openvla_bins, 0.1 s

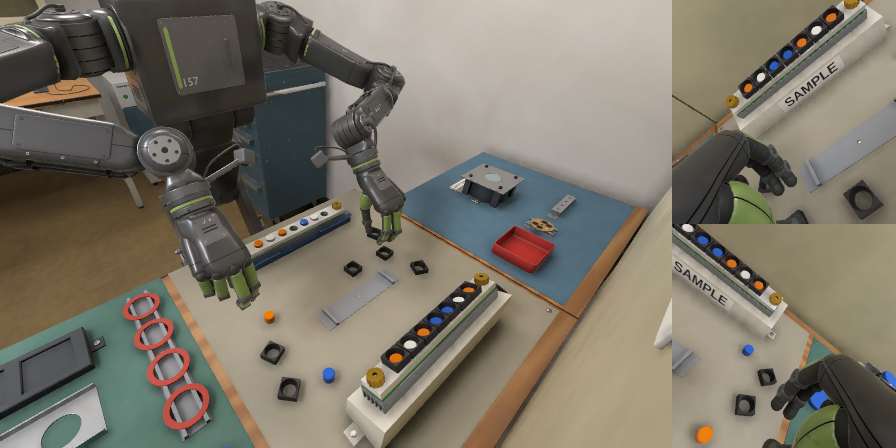R -153 103 499, -1 79 61, 65 47 -60, 26, tips 15 26 124, 24 67 126, 6 67 126, -10 40 66, -21 39 60. L 87 20 684, -1 79 61, -65 -47 60, 25, tips 15 -27 124, 24 -67 126, 6 -67 125, -10 -40 66, -22 -39 60. Base. Camera 520, 1 -79 -61

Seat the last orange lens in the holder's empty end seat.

126 135 111 128 128 128 69 128 128 128 128 128 128 128 128 128 128 128 128 128 128 128 128 128 128 128 128 128 67 128 128 128 128 128 128 128 128 128 128 128 128 128 128 128 128 128 128
